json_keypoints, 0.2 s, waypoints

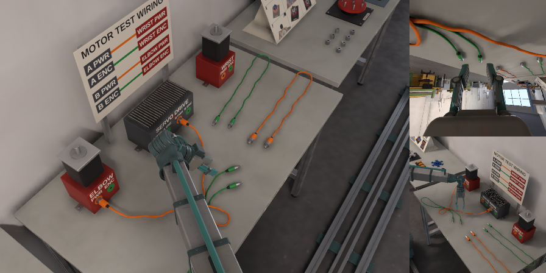R 535 -505 80, -35 -53 -78, 83 -55 0, 37. Base. Camera 111 112 1152, 37 -51 -77, -81 -58 0
{"arm": {"points": [577.1, -441.8, 172.8, 511.6, -489.2, 79.7, 559.2, -520.8, 79.8]}, "base": [0.0, 0.0, 0.000]}

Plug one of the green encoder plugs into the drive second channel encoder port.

{"arm": {"points": [574.5, -445.5, 171.0, 509.1, -492.9, 77.9, 556.7, -524.3, 77.9]}}
